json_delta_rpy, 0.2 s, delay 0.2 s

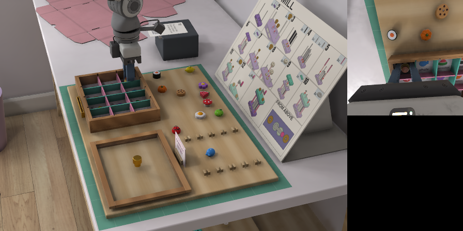R 586 211 33, -1 0 -100, -3 -100 0, 26. Base. Camera 281 -1076 795, 26 79 -56, 95 -32 -1

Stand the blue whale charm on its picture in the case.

{"arm": {"position": {"x": 0.2, "y": 0.1, "z": 16.5}}}
